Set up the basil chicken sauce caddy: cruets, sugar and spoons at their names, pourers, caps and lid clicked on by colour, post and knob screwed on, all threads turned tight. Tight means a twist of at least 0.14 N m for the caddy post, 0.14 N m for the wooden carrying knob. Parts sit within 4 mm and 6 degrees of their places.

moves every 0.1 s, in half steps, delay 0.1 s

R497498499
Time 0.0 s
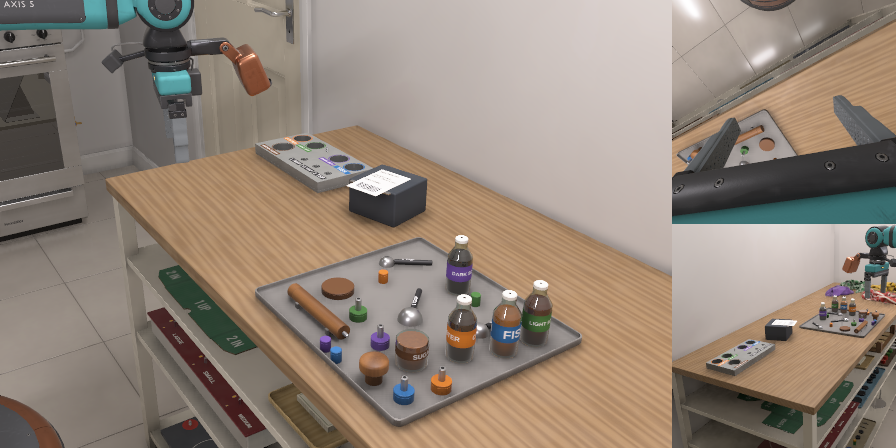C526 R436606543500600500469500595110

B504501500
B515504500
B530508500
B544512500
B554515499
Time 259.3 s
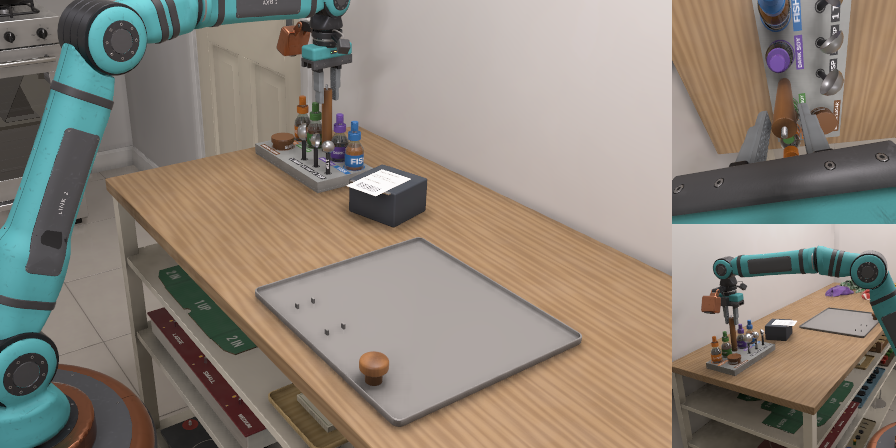C526 R494629683500600500436500423033

R499496498500352500500
R498496496500356500500
R498496496500380500500
R498496496498408501500
R499498498498444501500
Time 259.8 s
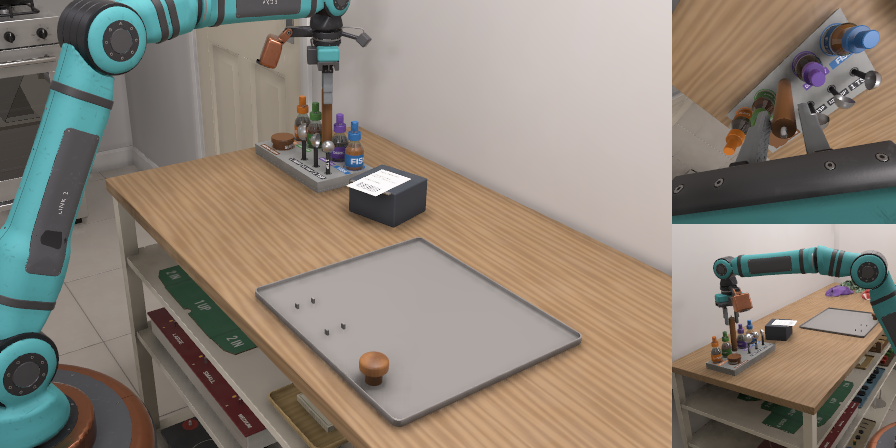C526 R494628683500600501522501402033

R499498498
hold
hold
hold
hold
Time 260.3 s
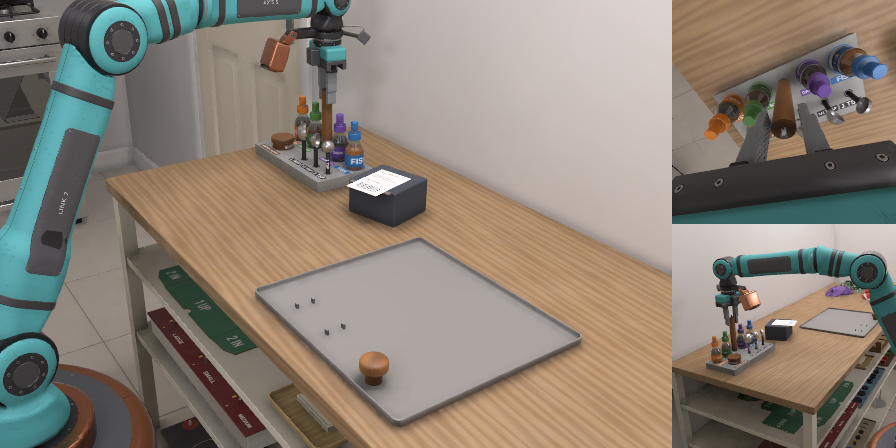C526 R494629683500600500539500408033

R499496498502516499500
R499496498502536499485
R499496498502572499500
R498496496500604500500
R498496496500630500500
R498496496500642500500
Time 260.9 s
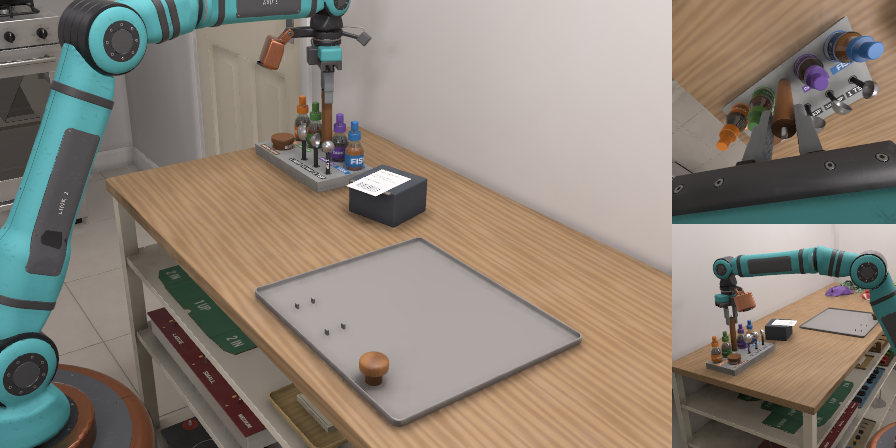C526 R494628683500600500503500400024

R499496498500648500500
R499496498500648500500
R499496498500650500500
R499496498500648500500
R499496498500650500500
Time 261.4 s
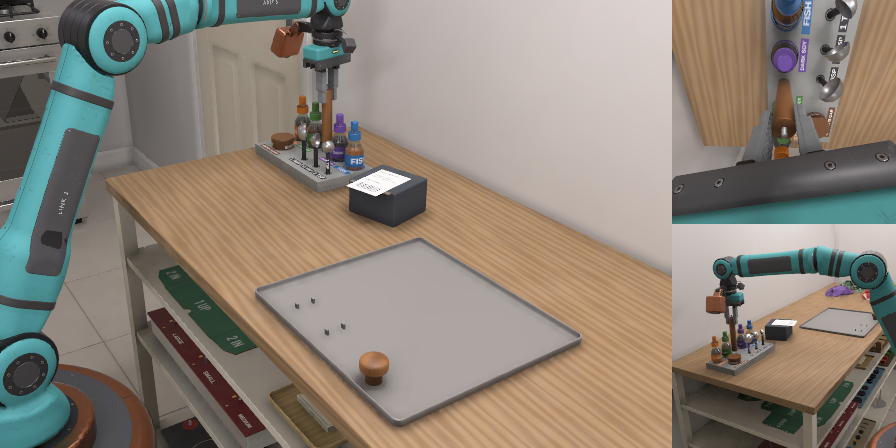C526 R494629683500600500420500440024

R499496498500650500500
R499496498500650500500
R499496498500650500500
R499496498500648500500
R499496498500648500500
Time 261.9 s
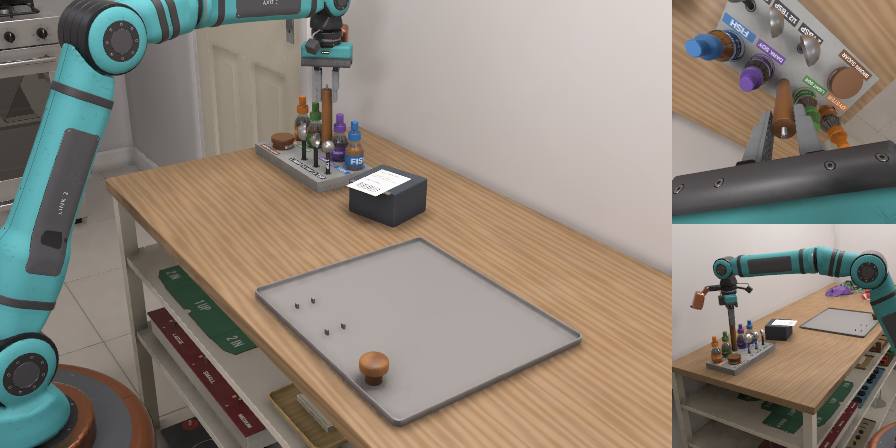C526 R494629683500600500406500533024

R499496498500648500500
R500496500500650500500
R502496499500650500500
R501496497500650500500
R501496497500650500500
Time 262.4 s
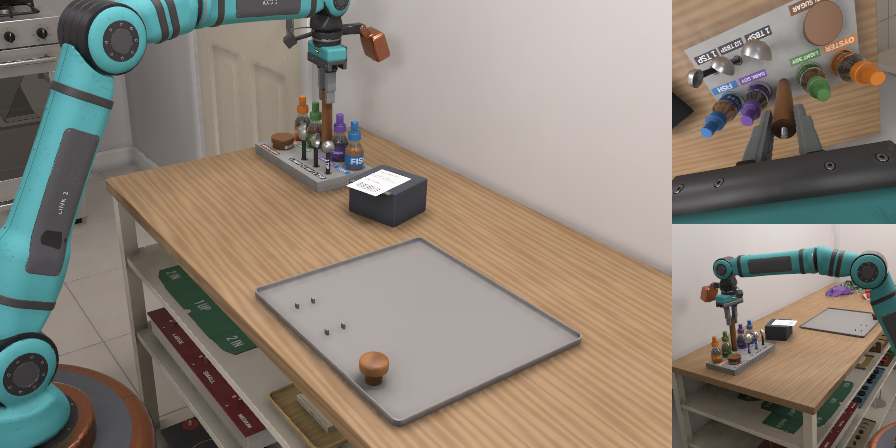C526 R494629683500600500474500597024

R501496497500650500500
R501496497500650500500
R501496497500648500500
R501496497500648500500
R501496497500648500500
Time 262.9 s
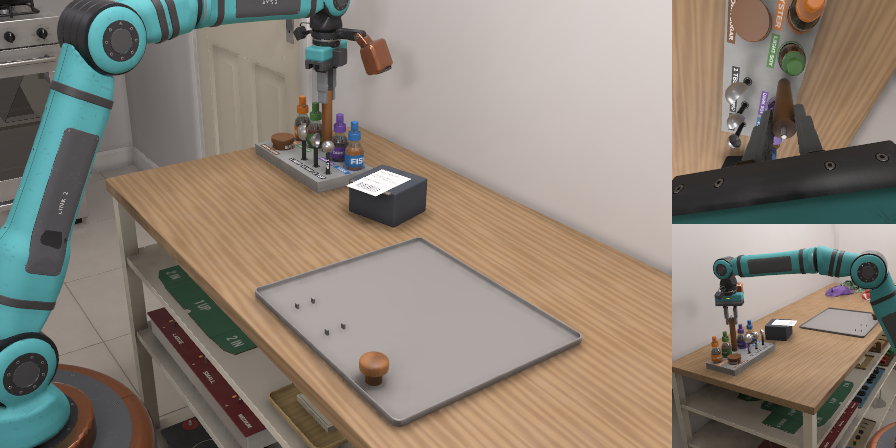C526 R494629683500600500566500576024

R501496497500650500500
R501496497500646500500
R501496497500622500500
R500496496500590500500
R500496496500540500500
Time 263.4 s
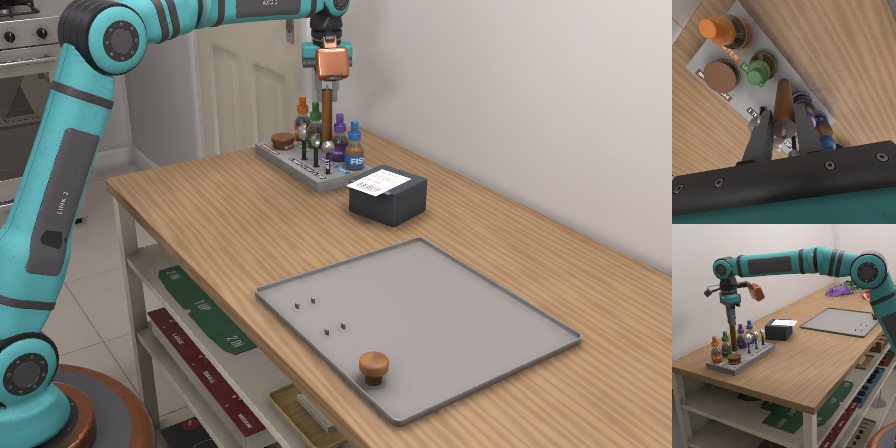C526 R494629683500600500600500494024

R500496496500494500510
R500496496500440500509
R499496498500398500500
R497496499500370500500
R497498499500358500500
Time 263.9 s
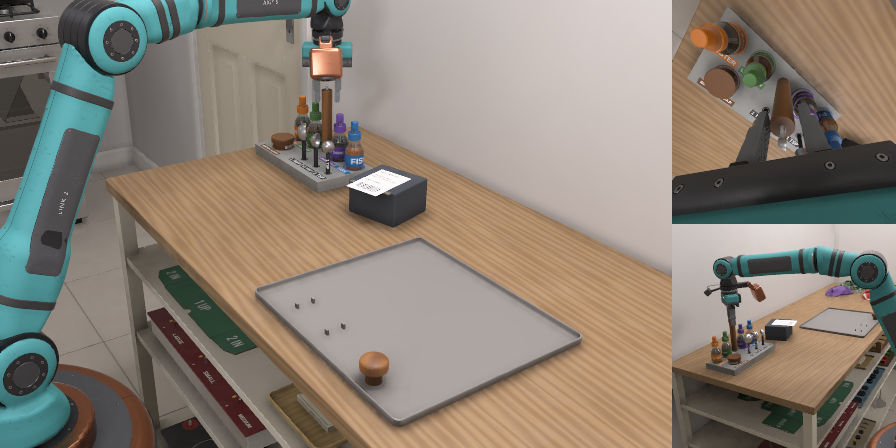C526 R495629683500600500599500513033

R499498498500354500500
R498498496500352500500
R499498498502350499500
R498496496502350499500
R498496496502350499500
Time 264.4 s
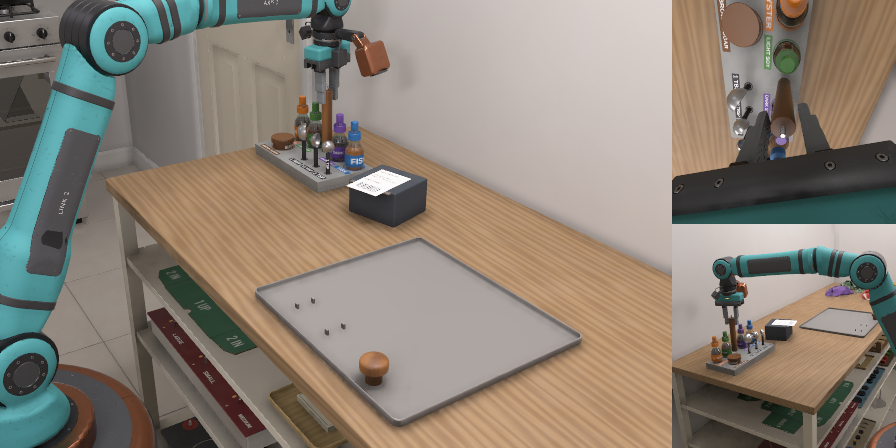C526 R494629683500600500546501589033

R498496496502352499500
R499496498502352499500
R499496498500352500500
R499496498500350500500
R499498498500350500500
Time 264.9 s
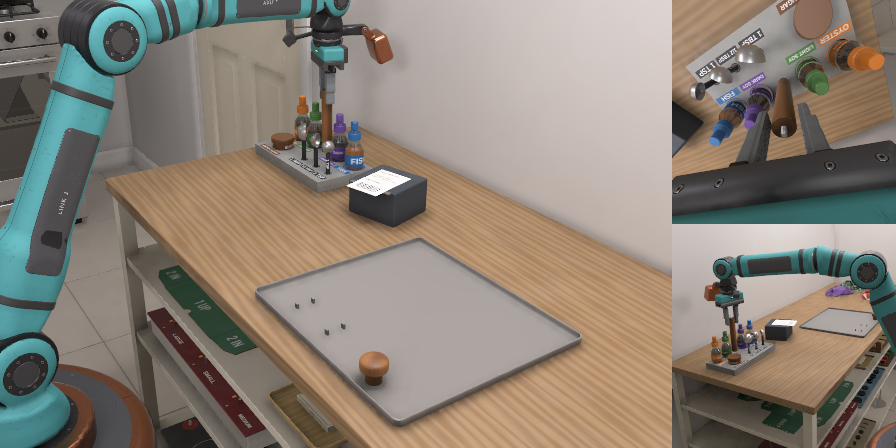C526 R494629683500600500453500588033

R499498498500350500500
R498498496502350499500
R498496496500350500500
R498496496501352502500
R499496498500352500500
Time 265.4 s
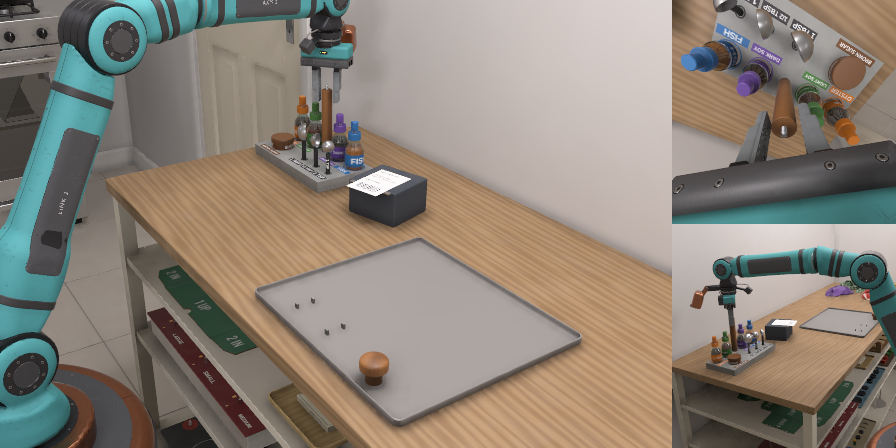C526 R494629683501600500400501509033

R499498498501352502500
R499496498500350500500
R499496498500350500500
R499496498500350500500
R499496498500352500500
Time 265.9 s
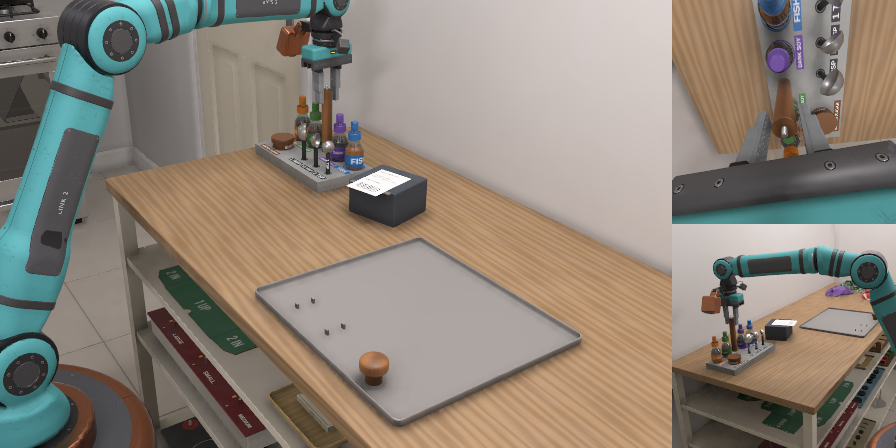C526 R494629683501600500436500423033

R498498496498352501500
R498498496498356501500
R498498496498378501500
R499496498500408500500
R499496498500444500500
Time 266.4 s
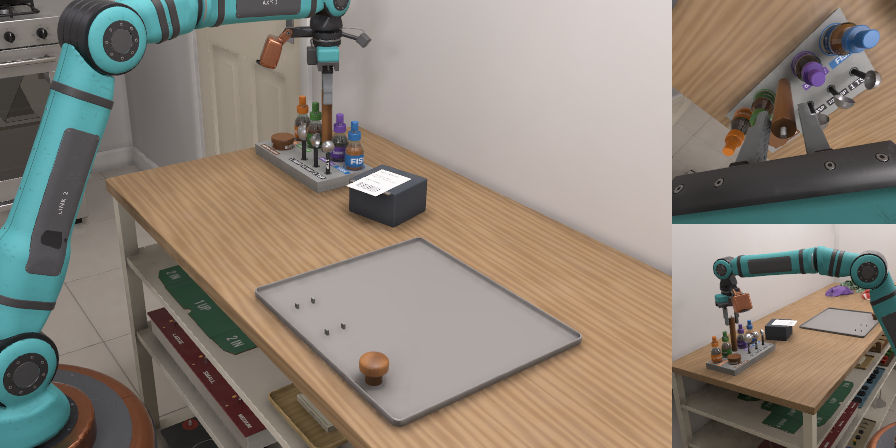C526 R494629683500600500522500403033

hold
hold
hold
hold
hold
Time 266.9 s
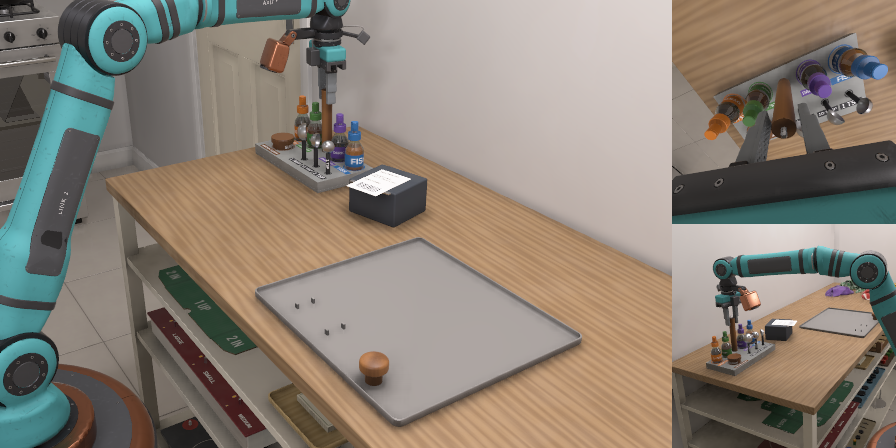C526 R494629683500600500539500408033

R499496498500516500500
R499496498500536500485
R499496498500572500500
R498498496500604500500
R498498496502630499500
R498498496502642499500
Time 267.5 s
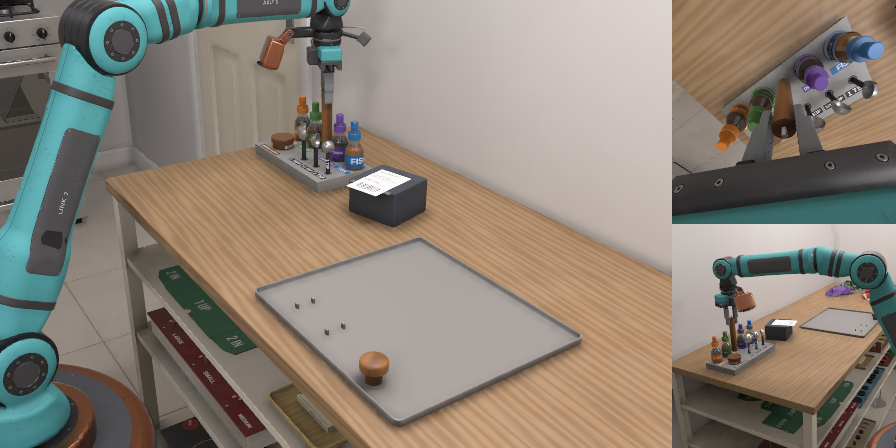C526 R494629683500600500503500400024

R499498498500648500500
R499498498500648500500
R499498498500648500500
R499498498500648500500
R499498498500650500500
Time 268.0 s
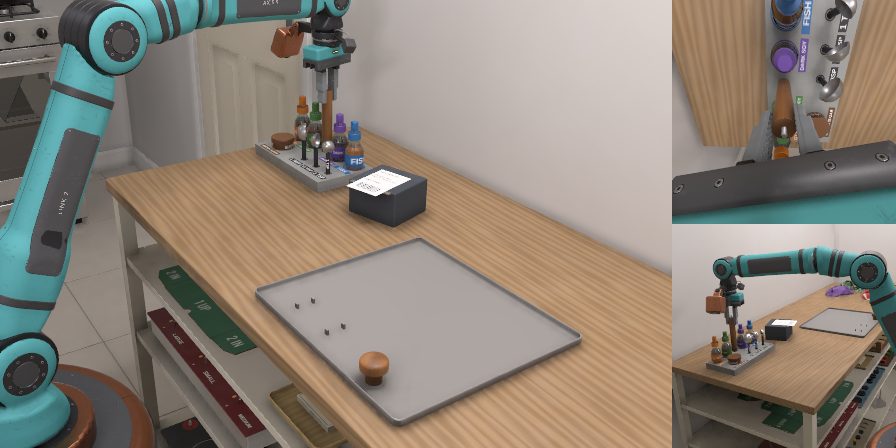C526 R494629683500600500420500440024

R499496498500650500500
R499496498500650500500
R499496498500650500500
R499496498500650500500
R499496498500650500500
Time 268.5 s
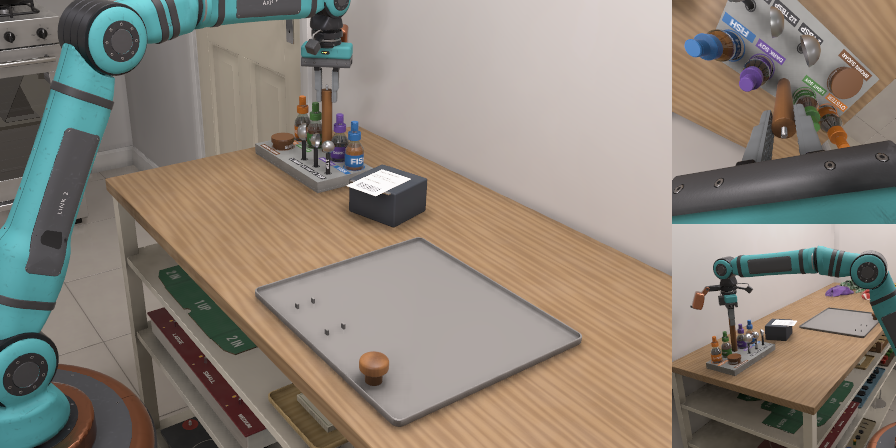C526 R494629683500600500405500533024

R499496498500648500500
R499496498500648500500
R501496497500648500500
R501496497500650500500
R501496497500650500500
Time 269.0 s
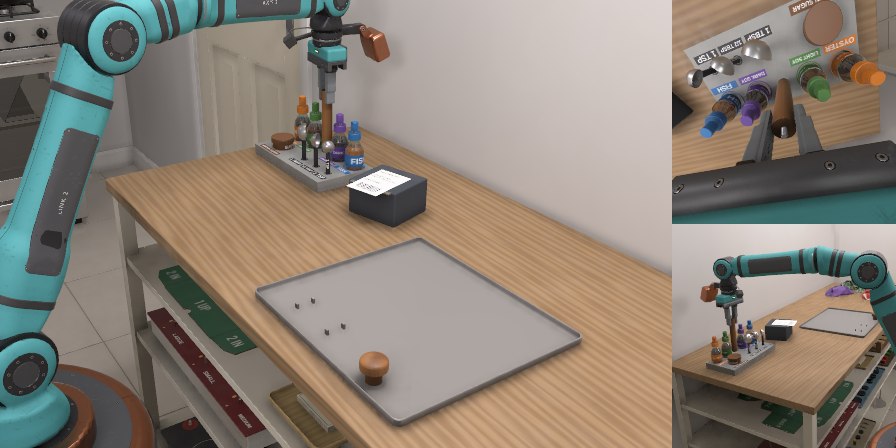C526 R494629683500600500474500596024

R501496497500650500500
R501496497500650500500
R501496497500650500500
R501496497500650500500
R501496497500650500500
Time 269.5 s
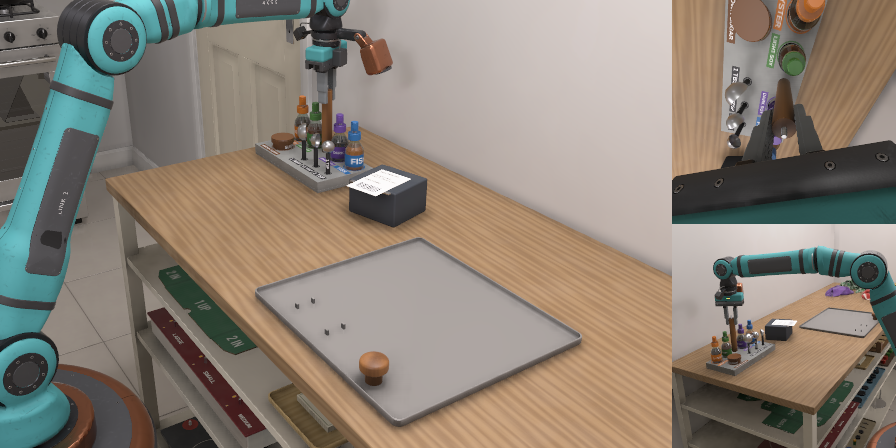C526 R494629683500600500566500575024

R501496497500648500500
R501496497500644500500
R501496497500622500500
R500496496500590500500
R500496496500540500500
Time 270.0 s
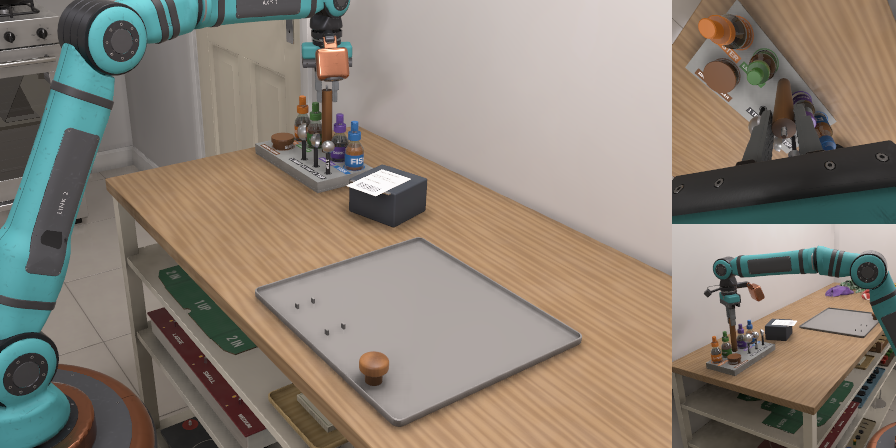C526 R494629683500600500600500494024

R500496496500494500510
R500496496500440500509
R498496496500398500500
R499496498500370500500
R497498499500358500500
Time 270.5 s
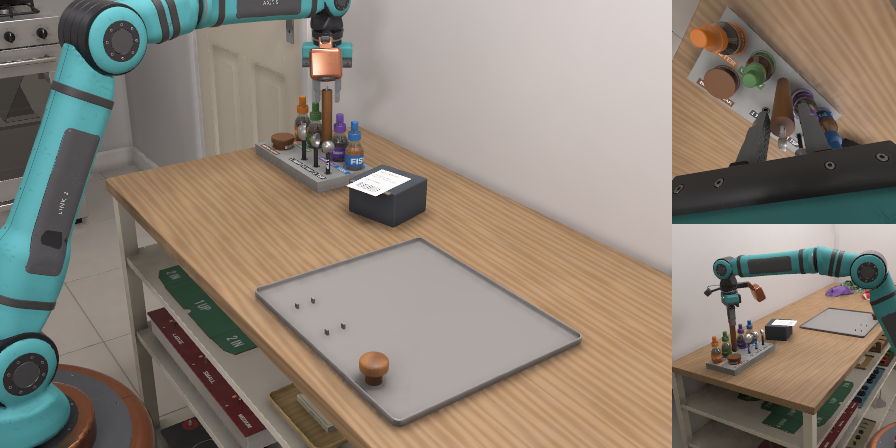C526 R495629683500600500599500513033

R499498498500354500500
R499498498500352500500
R499498498502350499500
R498496496502350499500
R498496496502350499500
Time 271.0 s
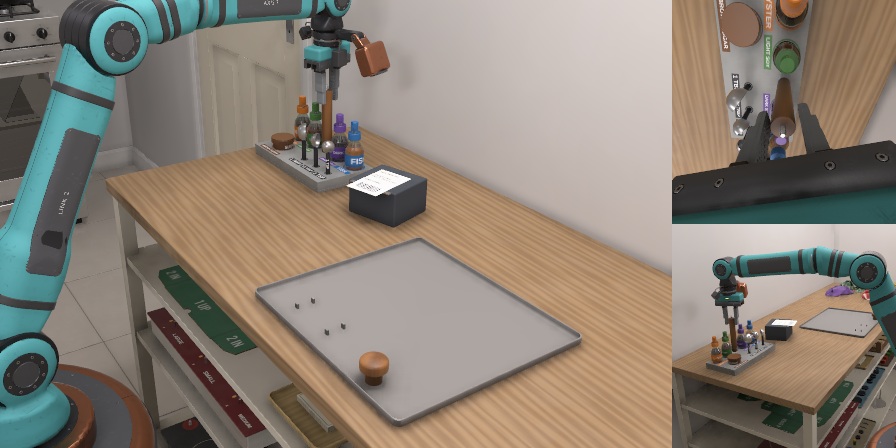C526 R495629683500600500546501589033

R498496496502350499500
R499498498500350500500
R499498498500352500500
R499496498500352500500
R499496498502352499500
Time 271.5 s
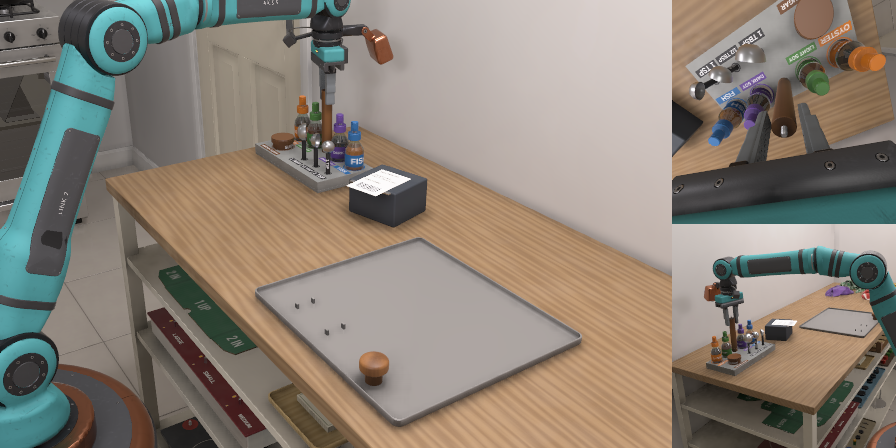C526 R494629683500600499452500588033

R498496496502350499500
R498496496500350500500
R498496496500350500500
R499496498500352500500
R499498498501352502500
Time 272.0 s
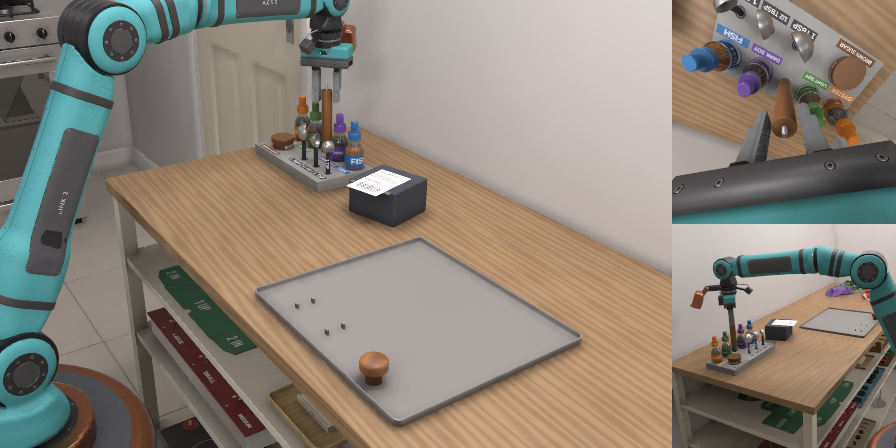C526 R494629683501600500400501510033

R499498498501352502500
R499498498500350500500
R499496498500350500500
R498496496500350500500
R498496496498350501500
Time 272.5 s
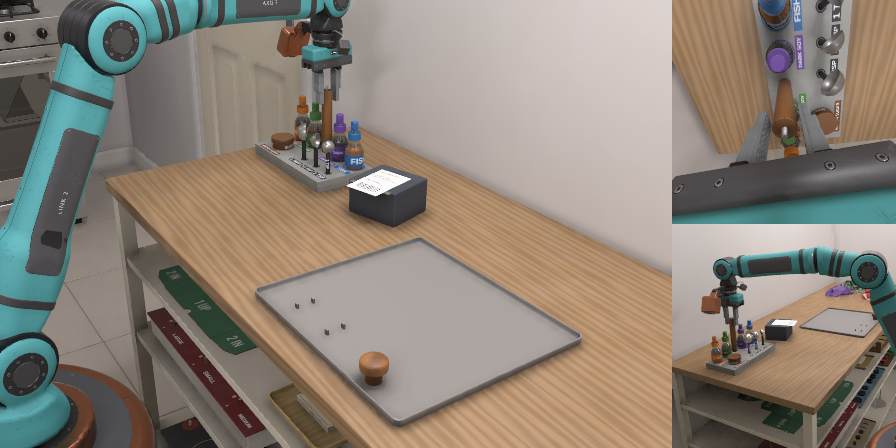C526 R494629683500600500436501423033

R498496496498350501500
R499496498500356500500
R499496498500380500500
R499498498500410500500
R499498498500444500500
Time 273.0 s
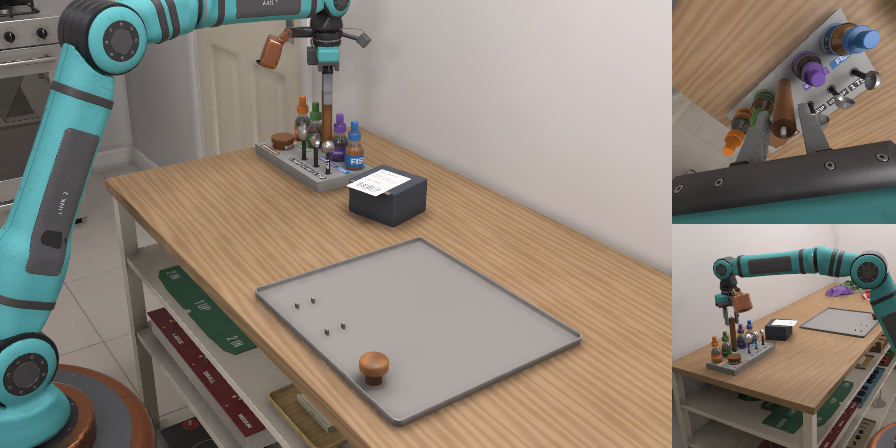C526 R494629683500600500522500402033

hold
hold
hold
hold
hold
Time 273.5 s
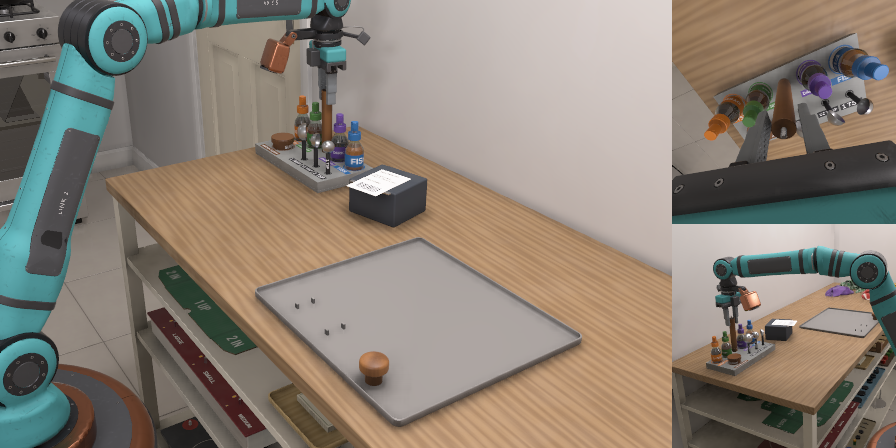C526 R494629683500600500539500408033

R498496496500516500500
R498496496500536500485
R498496496500572500500
R499496498500606500500
R499496498500630500500
R499496498500642500500
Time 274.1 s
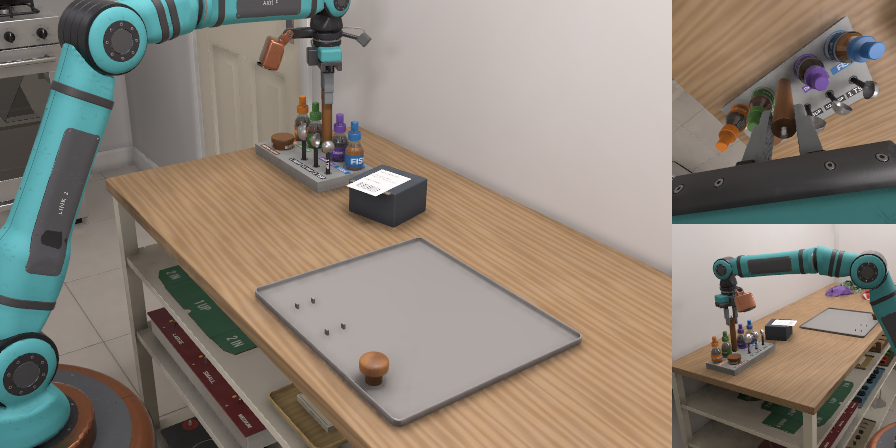C526 R494629683500600500503500400024

R499496498500646500500
R499496498500648500500
R499496498500650500500
R499496498500650500500
R499496498500650500500
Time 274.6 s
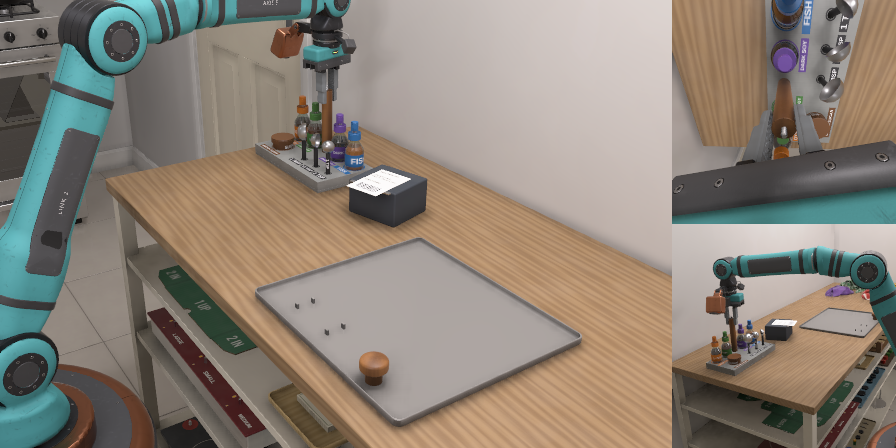C526 R494629683500600500420500440024

R499496498500650500500
R499496498500650500500
R499496498500648500500
R499496498500648500500
R499496498500648500500
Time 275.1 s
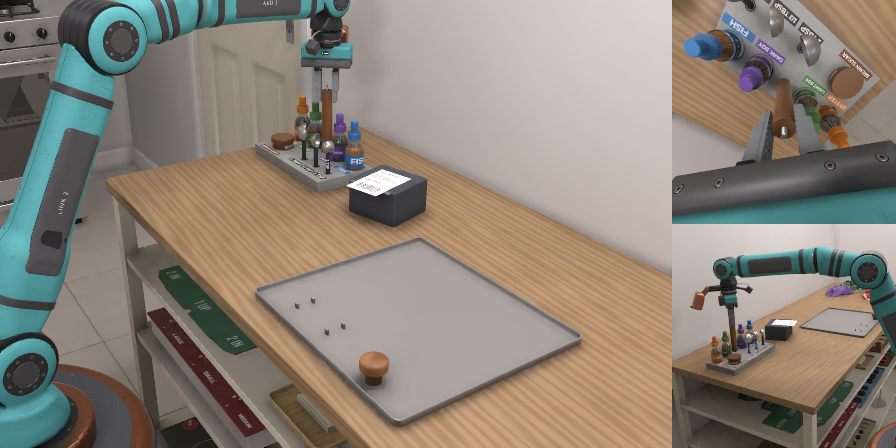C526 R494629683500600500405500533024

R499496498500650500500
R499496498500650500500
R501496497500650500500
R501496497500650500500
R501496497500650500500
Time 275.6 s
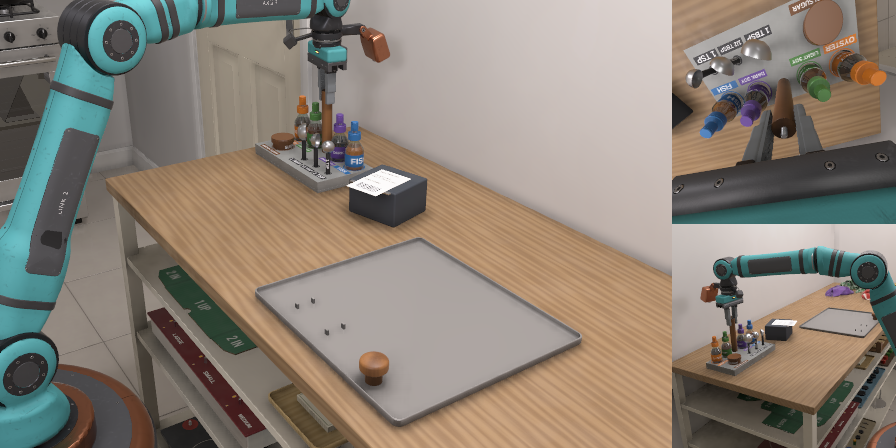C526 R494629683500600500474500597024

R501496497500650500500
R501496497500648500500
R501496497500648500500
R501496497500648500500
R501496497500650500500
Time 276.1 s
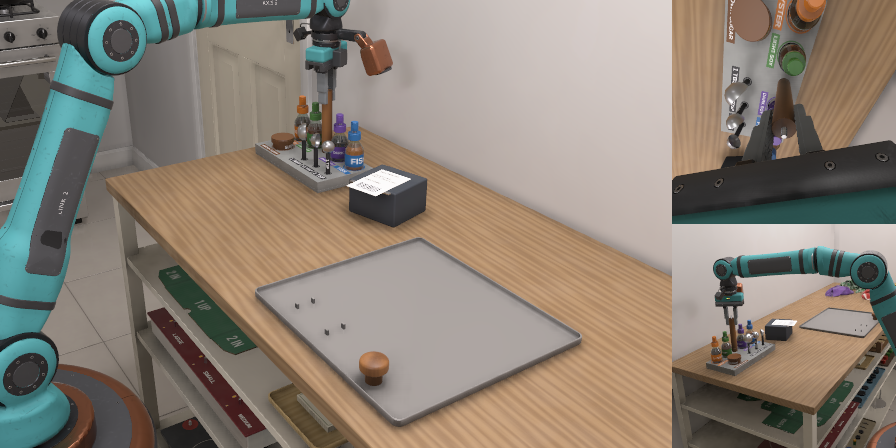C526 R494629683500600500565500576024

R501496497500650500500
R501496497500646500500
R501496497500622500500
R501496497500590500500
R500496496500540500500
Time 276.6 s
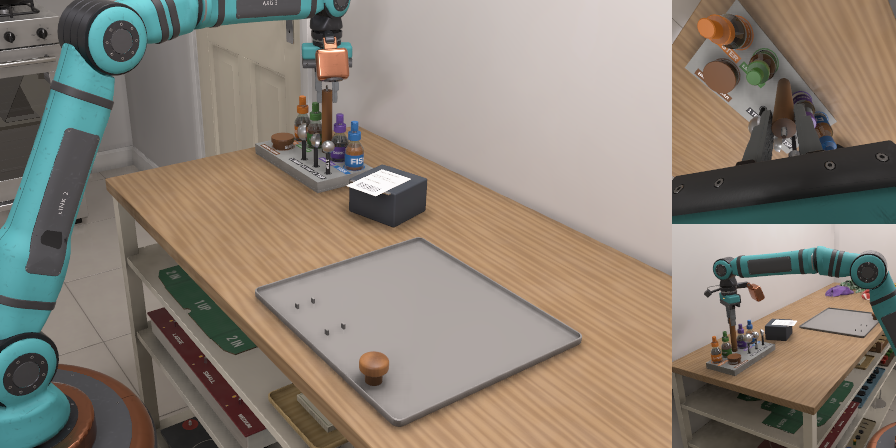C526 R494629683500600500600500494024

R500496496500494500510
R500496496500440500509
R499496498500398500500
R497496499500370500500
R497498499500358500500
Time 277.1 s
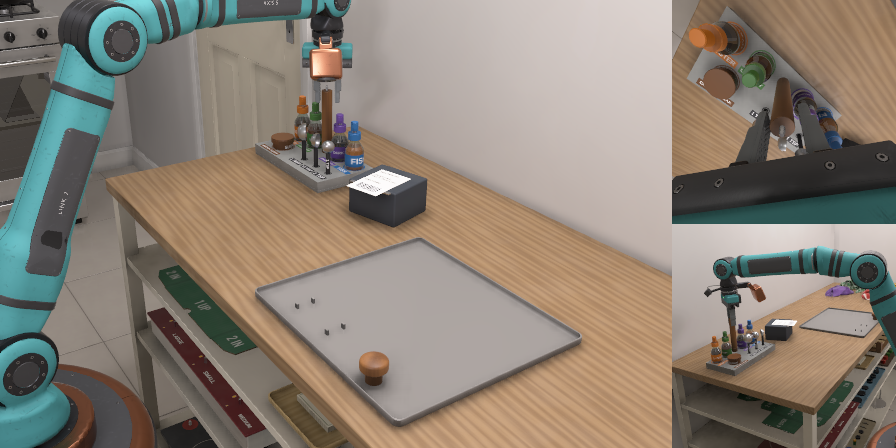C526 R495629683500600500599500513033

R499498498500352500500
R499498498502352499500
R499498498502350499500
R498496496502352499500
R498496496502350499500
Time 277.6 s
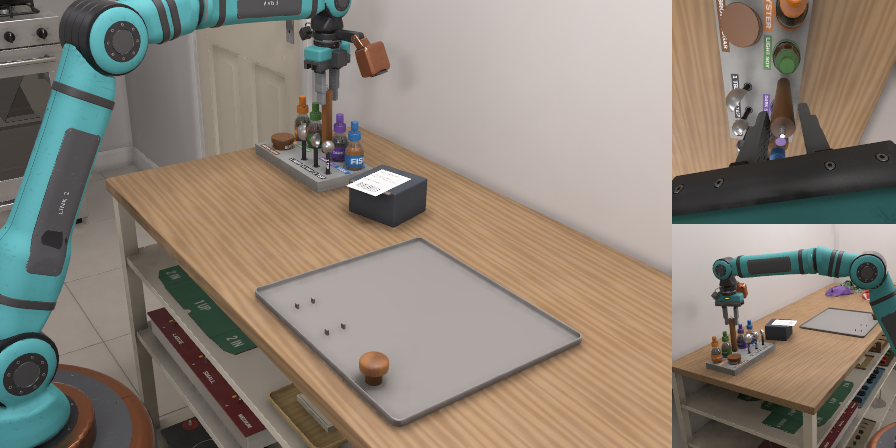C526 R494629683500600500546500589033

R498496496500350500500
R498496496500350500500
R499496498500352500500
R499496498502352499500
R499498498502352499500
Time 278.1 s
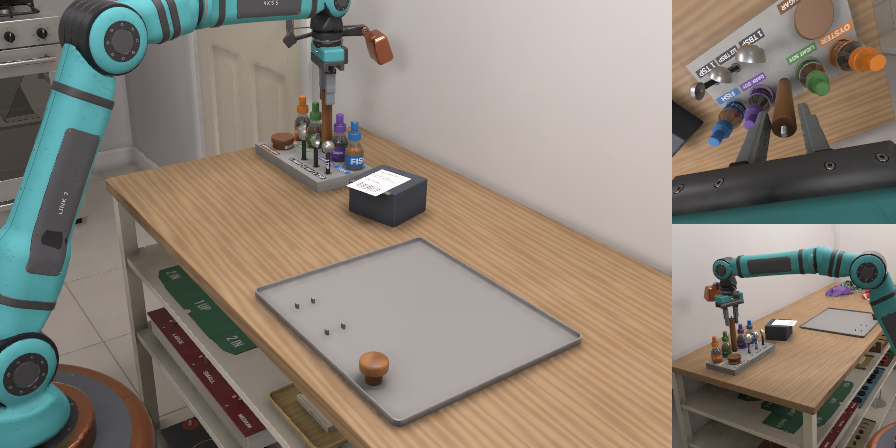C526 R494629683500600499452500588033

R498498496502350499500
R498498496500350500500
R499496498500350500500
R499496498500350500500
R499496498500352500500
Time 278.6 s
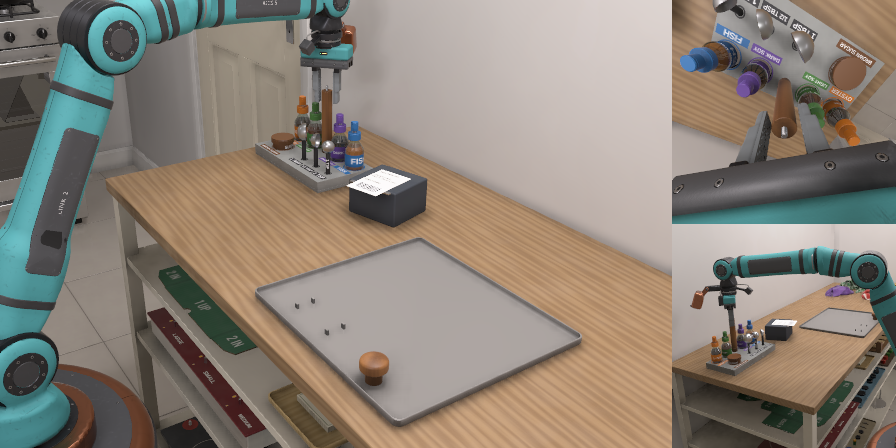C526 R494629683501600500400501510033

R498496496500352500500
R498496496500352500500
R499496498498350501500
R499496498498350501500
R499496498498350501500
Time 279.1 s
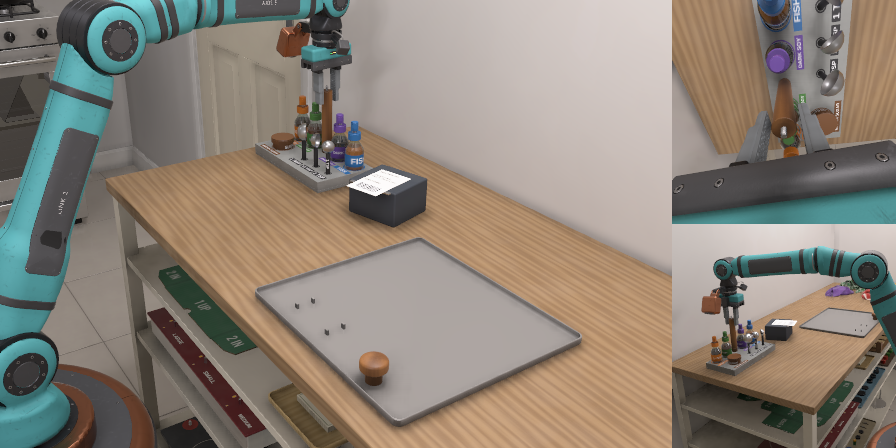C526 R494629683501600500436501423033

R499498498500350500500
R498498496500356500500
R499498498500380500500
R499496498498410501500
R499496498498444501500
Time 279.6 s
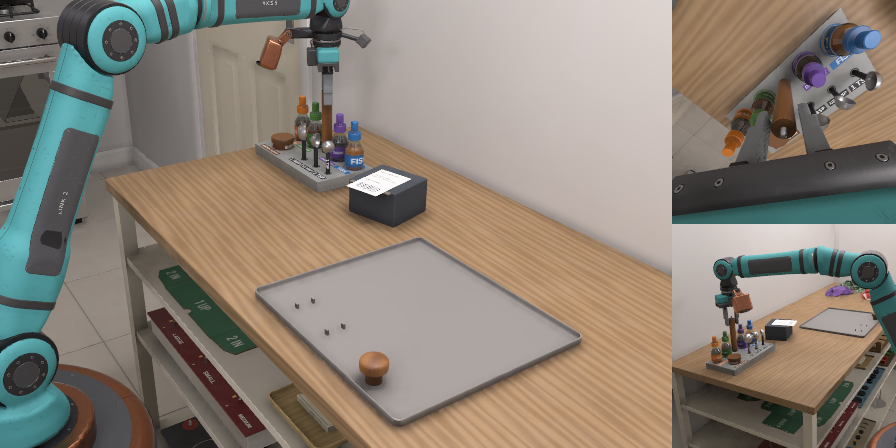C526 R494629683500600500522500402033

hold
hold
hold
hold
hold
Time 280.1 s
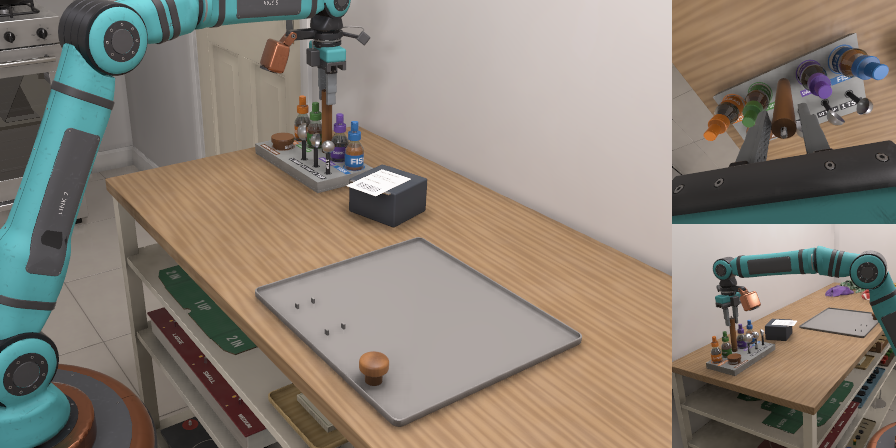C526 R494629683500600500539500408033

R499496498502516499500
R499496498502536499485
R498496496500574500500
R498498496500608500500
R498498496500634500500
R498498496500648500500
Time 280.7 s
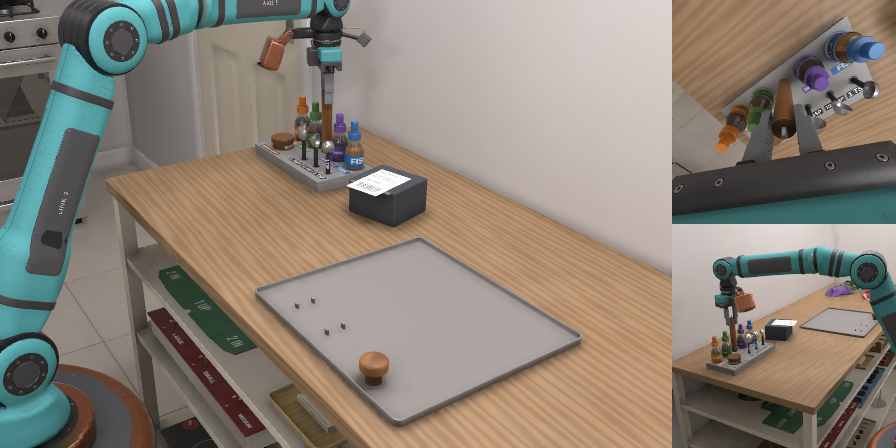C526 R494629683500600500502500400024

R499498498500654500500
R499496498500656500500
R499496498500654500500
R499496498502654499500
R499496498502654499500
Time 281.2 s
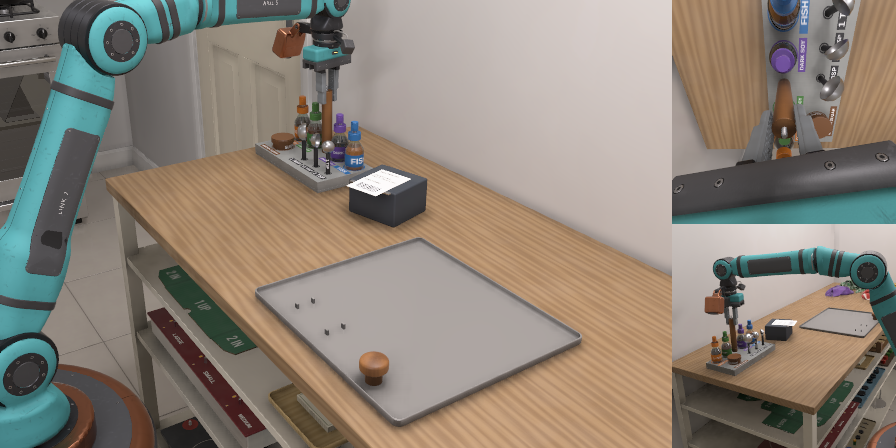C526 R494629683500600500417500444024

R499496498502656499500
R499496498502656499500
R500496500502656499500
R500496500500654500500
R500496500500654500500
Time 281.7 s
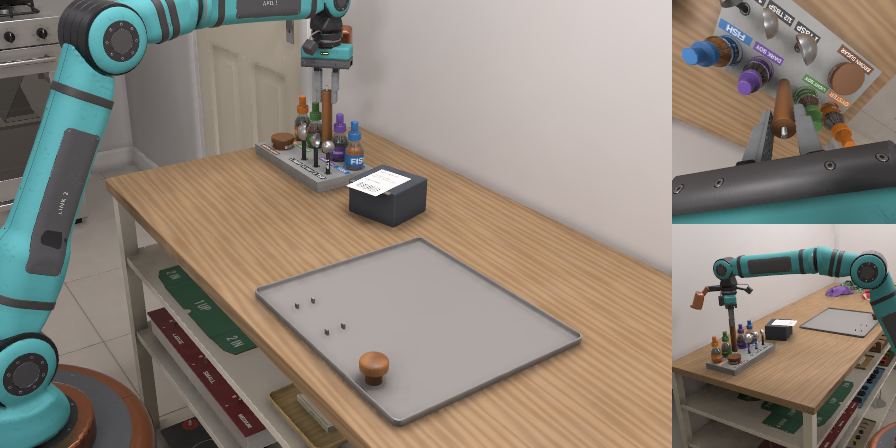C526 R494629683500600500409500541024

R500496500500654500500
R502496499500656500500
R502496499500656500500
R501496497499656498500
R501496497499656498500
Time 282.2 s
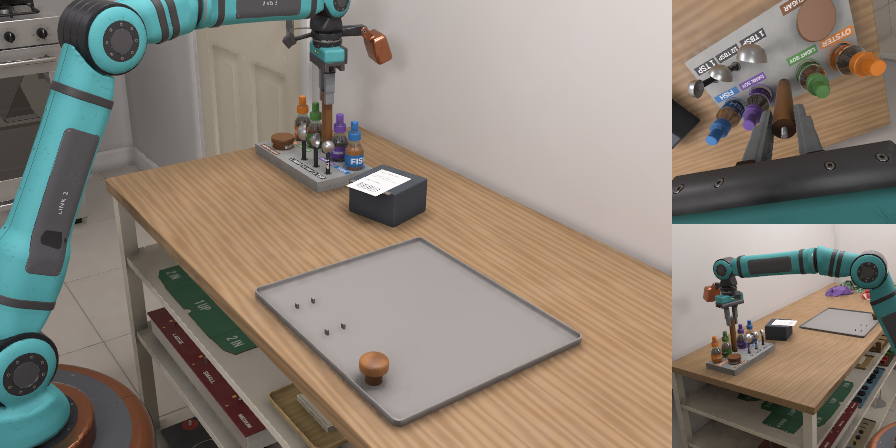C526 R494629683500600500486500599024

R501496497500656500500
R501496497500654500500
R501496497500654500500
R501496497500656500500
R501496497500652500500
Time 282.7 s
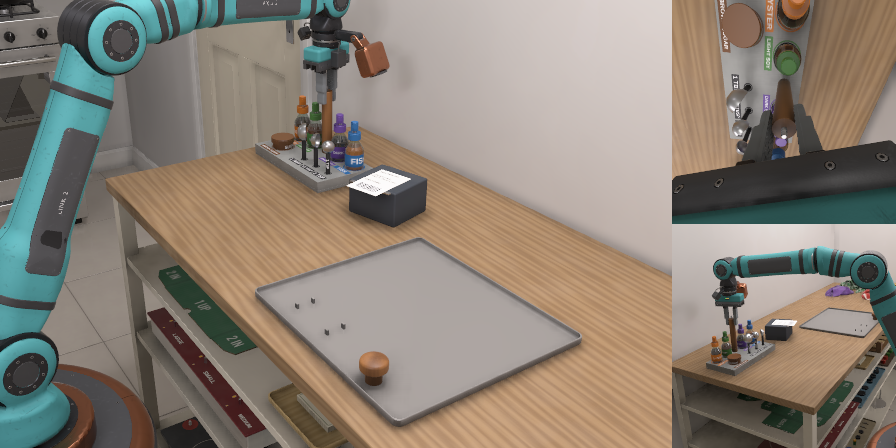C526 R494629683500600500576500565025

R499496498500628500500
R500496500500598500490
R500496500500572500500
R499496498500558500500
R501496497500550500500
